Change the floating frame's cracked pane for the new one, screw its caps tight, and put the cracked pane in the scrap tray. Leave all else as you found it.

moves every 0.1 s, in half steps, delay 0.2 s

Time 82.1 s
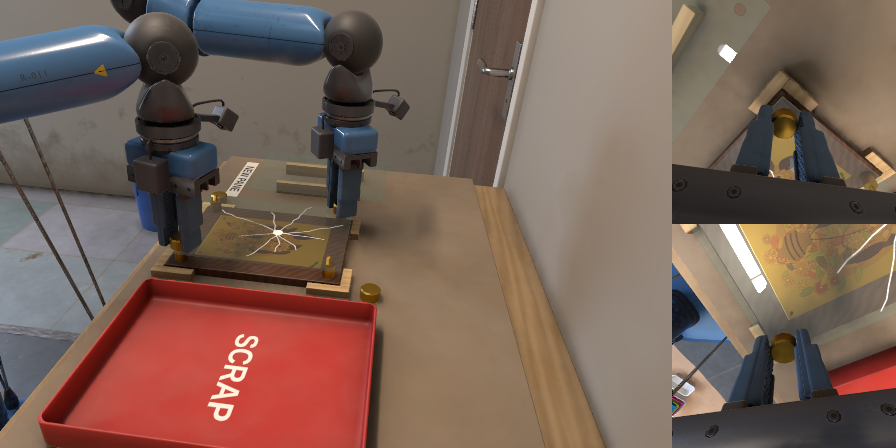C528 R455593394500600500598500479023e380540368 L506593422500600500557500418023e433526454

R500500500500394500500 L500500500500394500500
R500500500500394500500 L500500500500392500500
R500500500500394500500 L500500500500392500500
R500500500500392500500 L498500500500392500500
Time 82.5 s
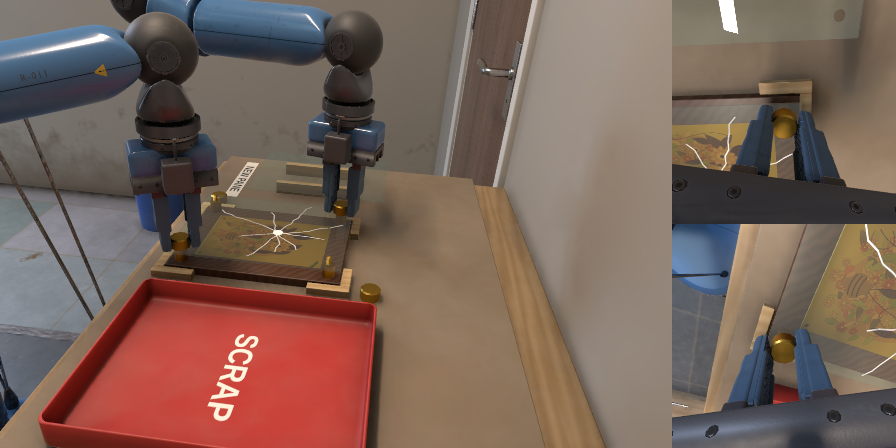C528 R455593394500600500582500557023e380540368 L506593422500600500599500486023e433526454

R500500500500392500500 L498498500500394500500
R500500500500392500500 L498498500500394500500
R500500500500392500500 L498500500500392500500
R500500500500394500500 L498500500500392500500
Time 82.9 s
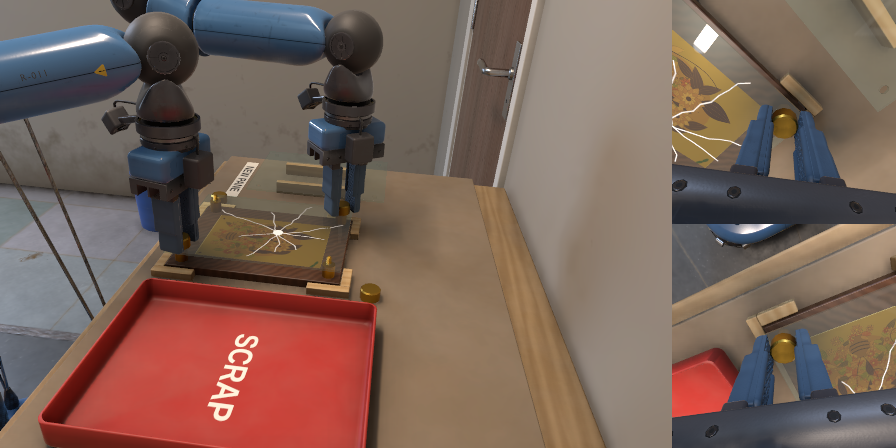C528 R455593394500600500513500599023e380540368 L506593422500600500577500564023e433526454

R500500500500394500500 L498500500500394500500
R500500500500392500500 L498500500500394500500
R500500500500392500500 L498498500500392500500
R500500500500394500500 L498498500500392500500
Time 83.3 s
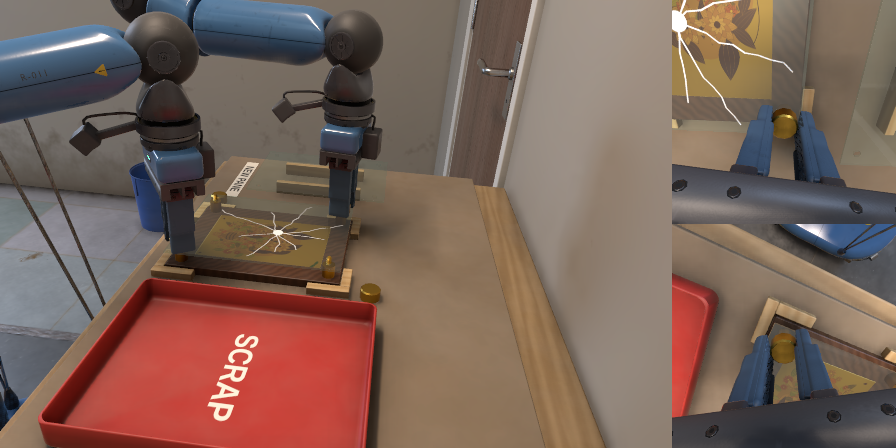C528 R455593394500600500436500577023e380540368 L506593422500600500506500600023e433526454

R500500500500394500500 L498500500500392500500
R500500500500392500500 L498500498500394500500
R500500500500392500500 L498500498500394500500
R500500502500392500500 L498500498500392500500
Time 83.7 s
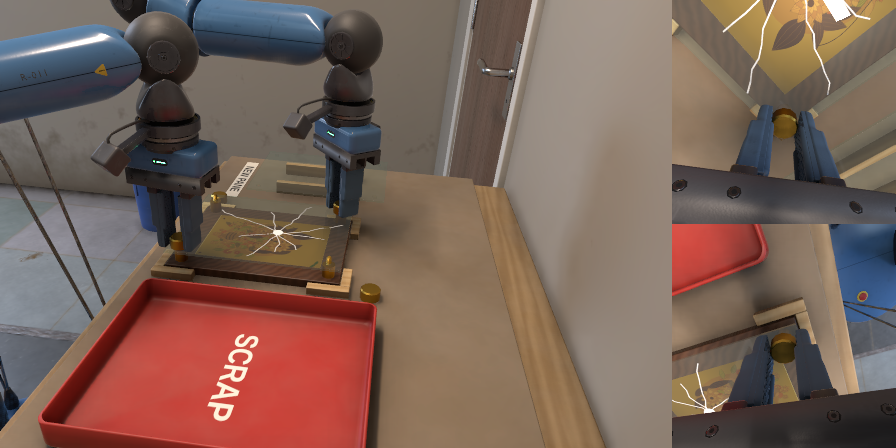C528 R455593394500600500400500505023e380540368 L506592423500600500430500571023e433526454

R500500502500392500500 L500498498500392500500
R500500502500392500500 L500498498500394500500
R500500500500394500500 L500500498500394500500
R500500500500400500510 L500500498500398500510
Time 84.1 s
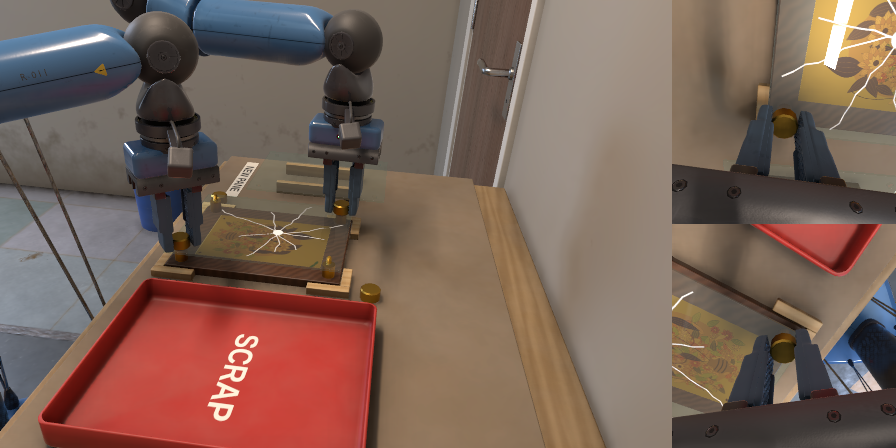C528 R455593394500600500429500430023e380540368 L506592423500600500400500497023e433526454

R500500500500430500508 L500500498500430500509
R500500500500466500500 L500500498500466500500
R500500500500488500500 L500500500500488500500
hold
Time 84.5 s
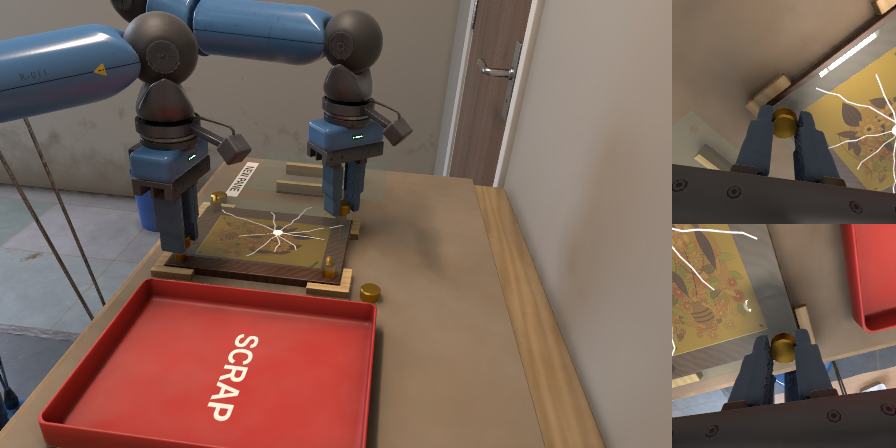C528 R455593394500600500483500401023e380540368 L506592422500600500421500439032e433526454

hold
hold
hold
R498500500500526500500 L500498500500526500500
R498500500500558500500 L500498500500558500500
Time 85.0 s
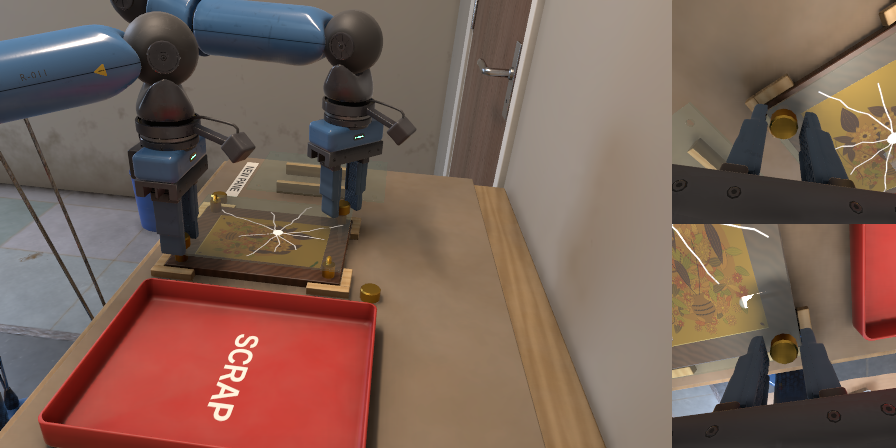C528 R455593394500600500486500401031e380540368 L506593423500600500422500437032e433526454

R500498500500582500500 L500500500500582500500
R500498500500598500500 L500500500500598500500
R500500500500606500500 L500498500500606500500
R500500500500608500500 L500498500500608500500
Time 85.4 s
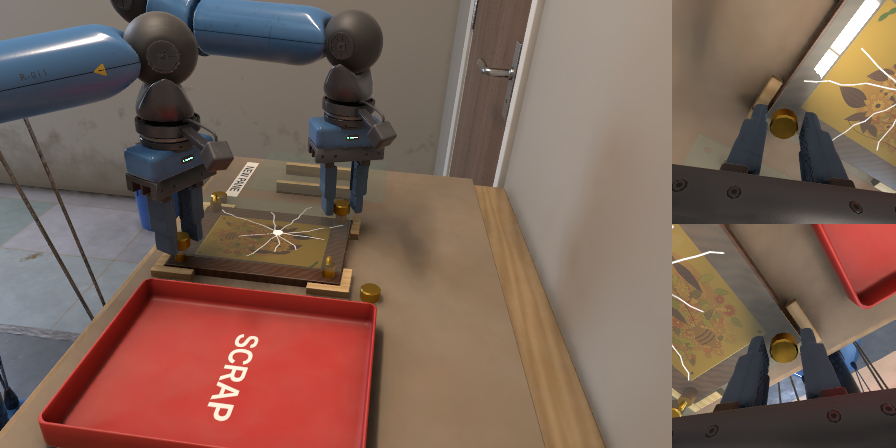C528 R455592394500600500433500426031e380540368 L506593423500600500400500491032e433526454

R500500500500608500500 L498500500500608500500
R500500500500608500500 L498500500500608500500
R500500500500608500500 L500500500500608500500
R500498500500608500500 L500500500500608500500
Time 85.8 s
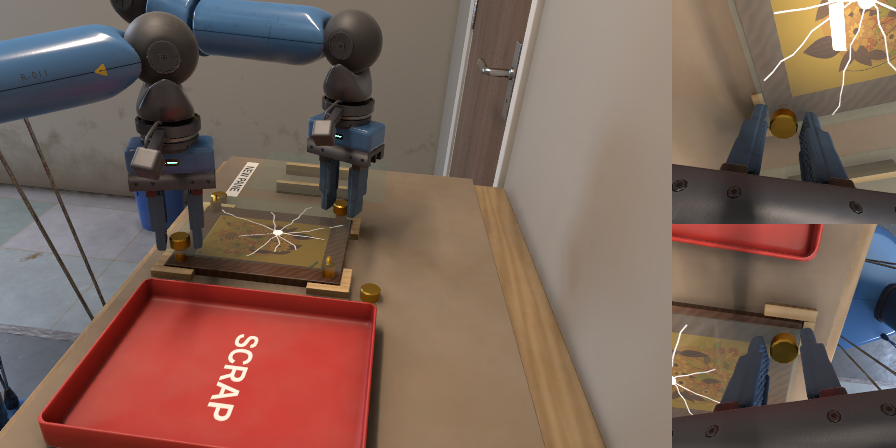C528 R455593394500600500400500500031e380540368 L506592423500600500426500568032e433526454

R498498500500608500500 L500500500500608500500
R500500500500608500500 L500498500500608500500
R500500500500608500500 L500498500500608500500
R500500500500608500500 L500500500500608500500
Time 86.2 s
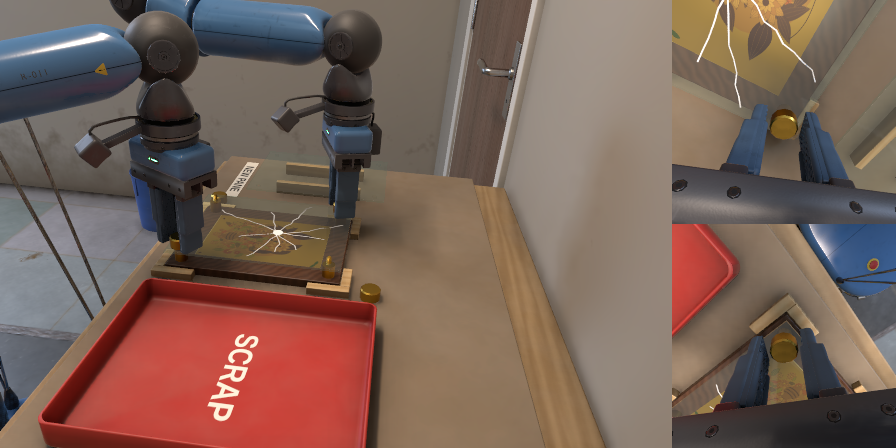C528 R455593394500600500433500574031e380540368 L506592423500600500501500600032e433526454

R498500500500608500500 L500500500500608500500
R500500500500608500500 L500498500500608500500
R500498500500608500500 L500498500500608500500
R500498500500608500500 L500500500500608500500
